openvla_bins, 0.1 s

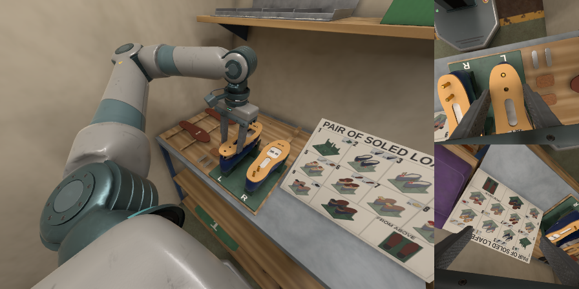R 406 89 128, 14 24 96, -97 -18 19, 128. L 52 0 521, 0 73 69, -70 -49 52, 61. Base. Camera 541, 0 -72 -69

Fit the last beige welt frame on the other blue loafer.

128 128 128 128 128 128 255 128 129 129 128 128 128 109 128 128 128
